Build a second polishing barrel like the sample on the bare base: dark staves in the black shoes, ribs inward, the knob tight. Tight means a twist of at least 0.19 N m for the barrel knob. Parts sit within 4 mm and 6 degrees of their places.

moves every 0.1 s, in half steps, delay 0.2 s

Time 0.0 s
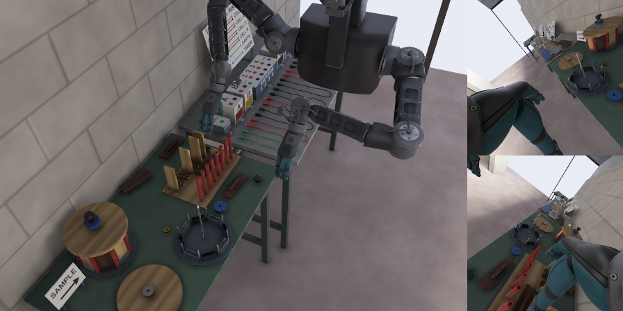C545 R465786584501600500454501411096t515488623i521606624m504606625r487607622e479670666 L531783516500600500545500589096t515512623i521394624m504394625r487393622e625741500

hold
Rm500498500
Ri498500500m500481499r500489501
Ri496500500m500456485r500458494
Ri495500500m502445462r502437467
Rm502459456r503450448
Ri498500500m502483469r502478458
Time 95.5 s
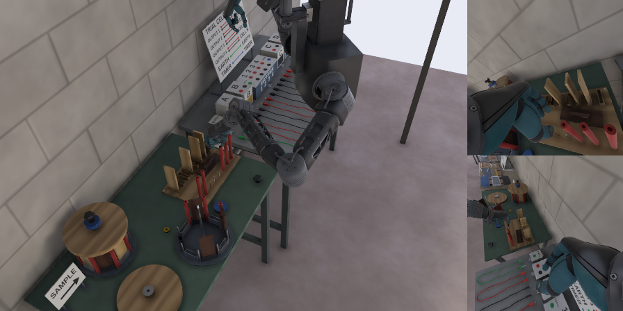C545 R494734684545588483413539471013t515527625i515566626m506543574r490540566e538734760 L465810577499600499600501509025t515473624i524433626m506433625r490460566e535772500

L500538502500500500500
L500522500
hold
hold
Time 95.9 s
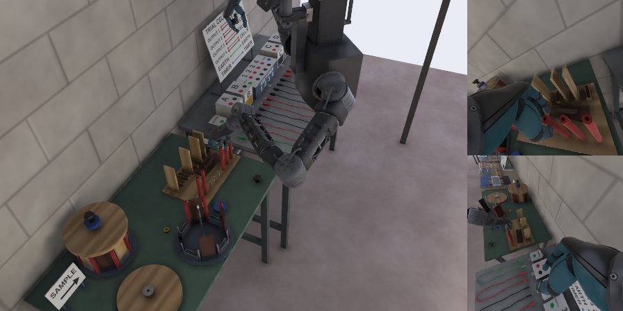C545 R494734684545588483413539471013t515527625i515566626m506543574r490540566e538734760 L467820581500600499600500506025t515473624i524433626m506433625r490460566e535775502

hold
Lt500497500i498502500m499502500
Lt500494500i498505499m499505498
Lt501491498
Lt501490498i500505499m499505498
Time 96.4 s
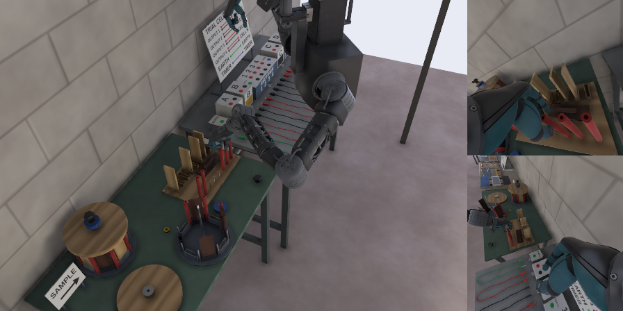C545 R494734684545588483413539471013t515527625i515566626m506543574r490540566e538734760 L467821581500600499600500506023t515472624i523434626m506434625r490460566e535776502

Lt501491498i500505499m499505498
Lt501493498i500505498
Lt501491498i499505499m500504498
Lt500490497i499504499m500504498
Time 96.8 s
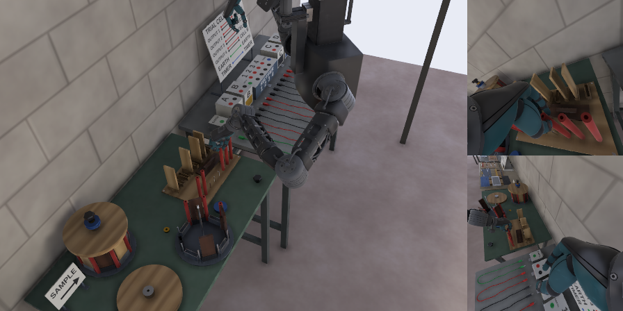C545 R494734684545588483413539471013t515527625i515566626m506543574r490540566e538734760 L467821581500600499600500506009t516463622i522439625m504439623r490460566e535776502

hold
Li499505498
Lt500492497
hold
L500496500
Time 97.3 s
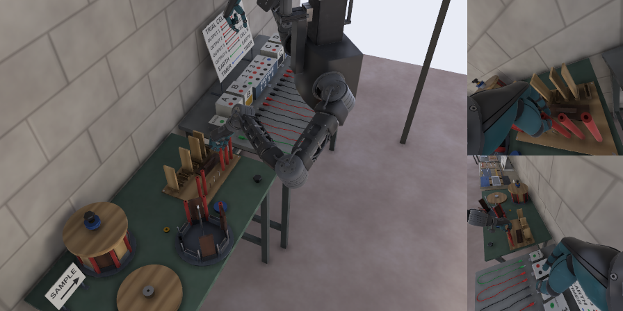C545 R494734684545588483413539471013t515527625i515566626m506543574r490540566e538734760 L467821581500600499600500506006t517461622i522439625m504440622r490460566e535776502

L500472500
L498444500
L493424495
L484418484500496500500e485462494
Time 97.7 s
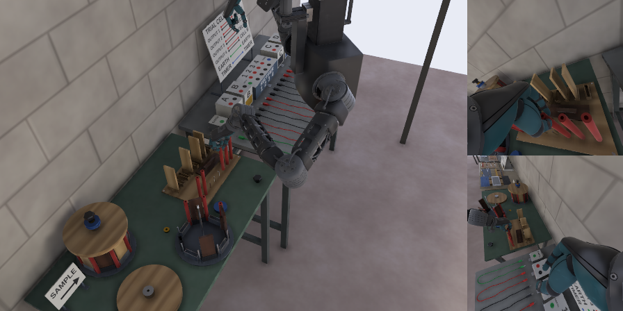C545 R494734684545588483413539471013t515527625i515566626m506543574r490540566e538734760 L467819581500600499600500506006t517461622i522439624m504440622r490460566e535775502

L458422462500490500500e487458492
L433430439500484500500e489460494
L416440423500478500500e489466496
L411444418500474500500e486468500
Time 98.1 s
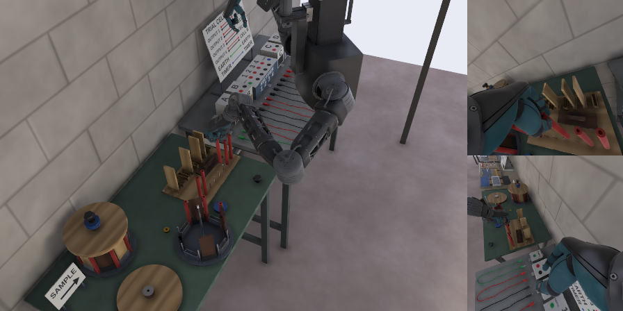C545 R494734684545588483413539471013t515527625i515566626m506543574r490540566e538734760 L463803578500600500600500509006t517461622i522439624m504440622r490460566e532768501

L412448410500470500500e484472504
L417450403500468500500e484468504
L426456396500464500500
L437460388498462500500
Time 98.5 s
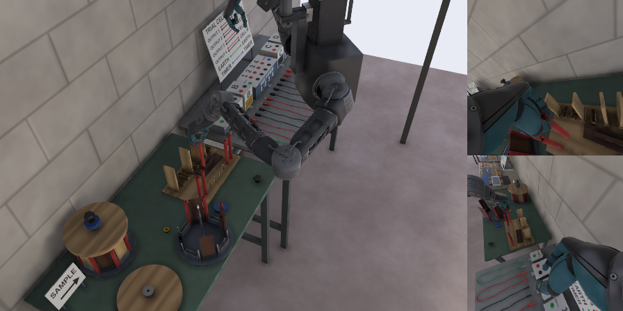C545 R494734684545588483413539471013t515527625i515566626m506543574r490540566e538734760 L446791561500600500597500526006t517461622i522439624m504440622r490460566e529762501

L448464380498458502500
L458468375498458502500
L471476369498456500500
L481480367500458500500e505478491
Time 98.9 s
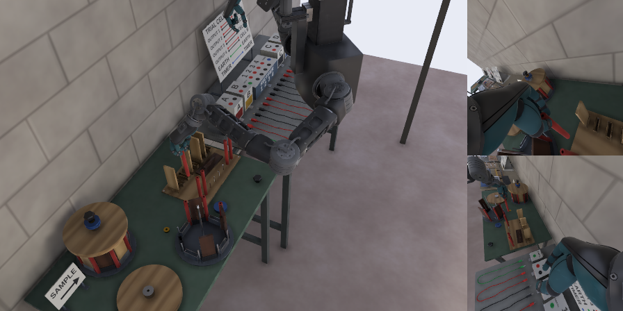C545 R494734684545588483413539471013t515527625i515566626m506543574r490540566e538734760 L432783538501600500586500551006t517461622i522439624m504440622r490460566e527756501

L495486365500458500500e512480486
L506492364498458500500e518486483
L521498366498460500500e527492478
L534506370498462500500
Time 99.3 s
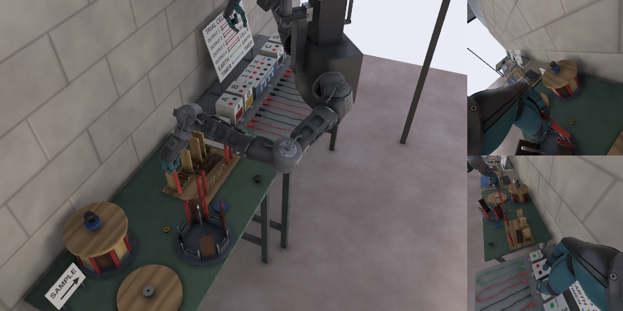C545 R494734684545588483413539471013t515527625i515566626m506543574r490540566e538733760 L428779511501600500567499574006t517461622i522439624m504440622r490460566e528753499

L546514374498464500500
L555524379498468500500
L557540389500474500500
L550556400500478500500
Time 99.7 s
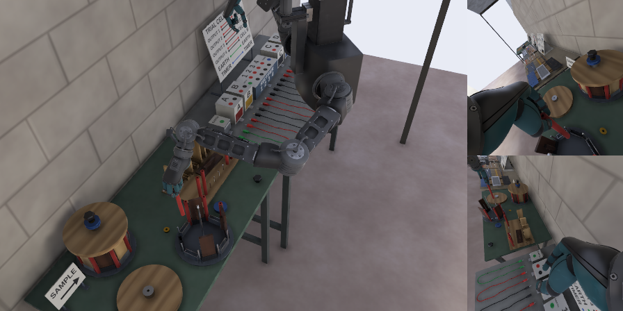C545 R494734684545588483413539471013t515527625i515566626m506543574r490540566e538734760 L433779488501600500547500588006t517461622i522439624m504440622r490460566e534752495

L534568430500486500500e536516483
L519568463498492500500e523516491
L508554487
L503536495
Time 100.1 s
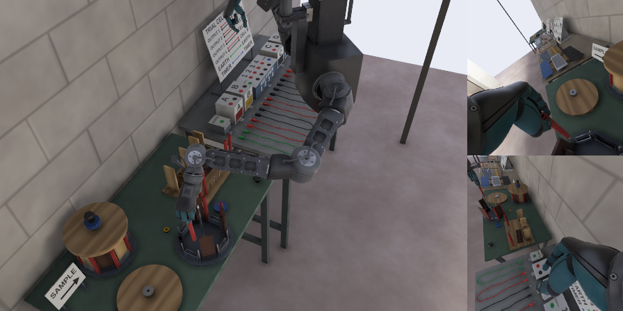C545 R494734684545588483413539471013t515527625i515566626m506543574r490540566e538734760 L445790465501600500530500595006t517461622i522439624m504440622r490460566e543755490

L500516500
hold
hold
hold
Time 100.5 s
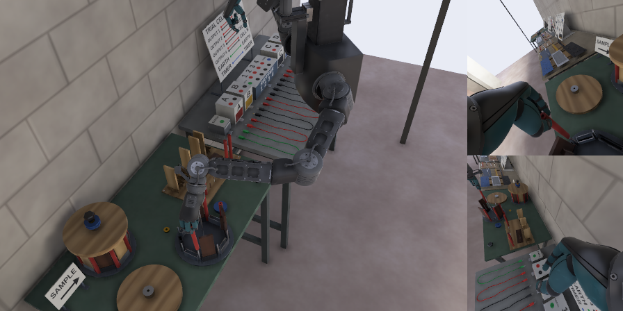C545 R494734684545588483413539471013t515527625i515566626m506543574r490540566e538734760 L446798463501600499529501596006t517461622i522439624m504440622r490460566e544757489

L502502502500500502500
L505504505499500504500
L509506505499500504500
L507506505499500504500
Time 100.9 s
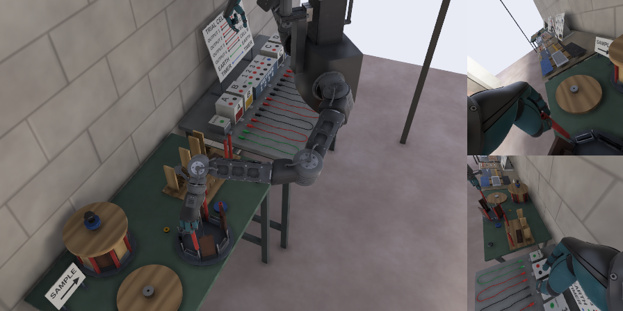C545 R494734684545588483413539471013t515527625i515566626m506543574r490540566e538734760 L446798463500600499529501596006t517461622i522439624m504440622r490460566e545758489

L505508503
L500510502
L500510500
L498512500
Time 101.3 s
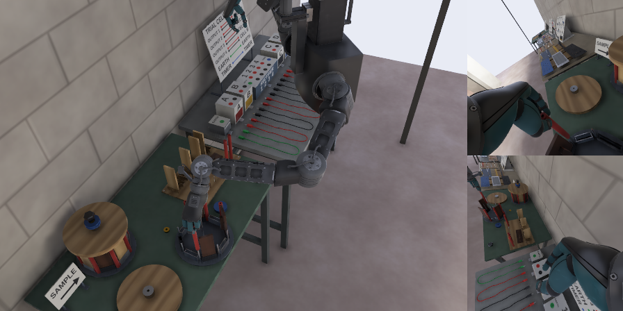C545 R494734684545588483413539471013t515527625i515566626m506543574r490540566e538734760 L447800464497600498529503596006t517461622i522439624m504440622r490460566e547758488

L500514500
L500514500
hold
L502506500
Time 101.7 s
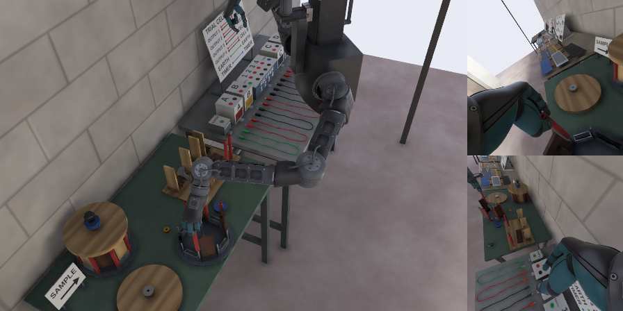C545 R494734684545588483413539471013t515527625i515566626m506543574r490540566e538734760 L447802464497600498529503596006t517461622i522439624m504440622r490460566e547759488

hold
hold
L502496500
L502486500
L500478500
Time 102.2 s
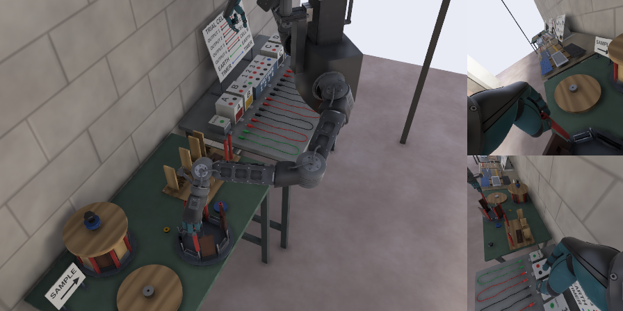C545 R494734684545588483413539471013t515527625i515566626m506543574r490540566e538734760 L447802464497600498529503596006t517461622i522439624m504440622r490460566e547760488

L500478500
L500486500498500502500
L500494502
L500500502498500500500
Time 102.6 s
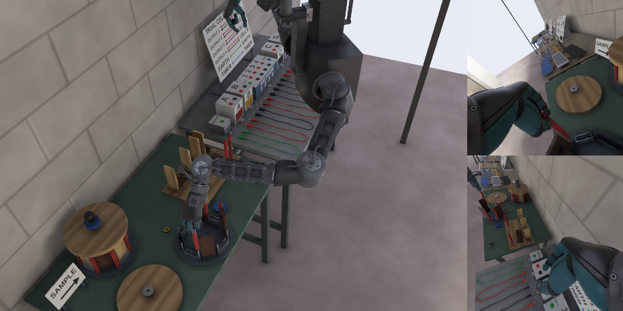C545 R494734684545588483413539471013t515527625i515566626m506543574r490540566e538734760 L447799464497600498529503596006t517461622i522439624m504440622r490460566e547759488

hold
hold
L500502500
L500504500
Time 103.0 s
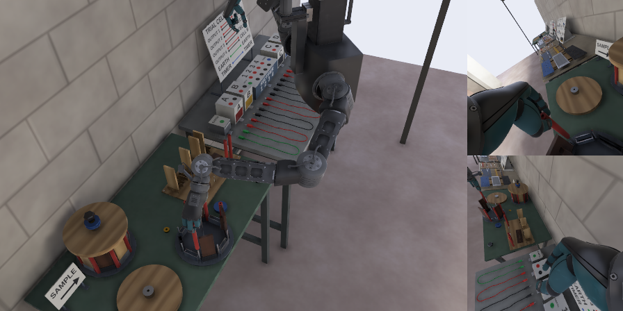C545 R494734684545588483413539471013t515527625i515566626m506543574r490540566e538734760 L447798464497600497529504596006t517461622i522439624m504440622r490460566e548759488

L500506498
L500506498
L500506500
L498508500
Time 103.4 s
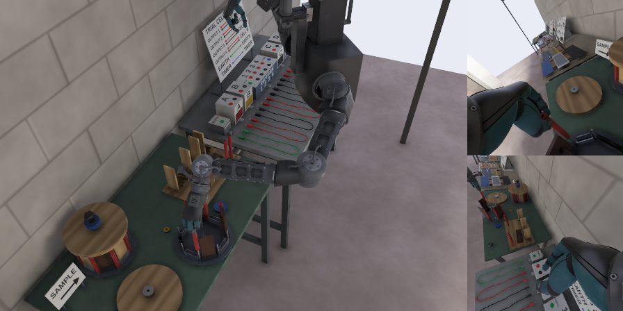C545 R494734684545588483413539471013t515527625i515566626m506543574r490540566e538734760 L447799464497600497529504596006t517461622i522439624m504440622r490460566e548759488

L498510500
L500512500
L502514500
L502514500
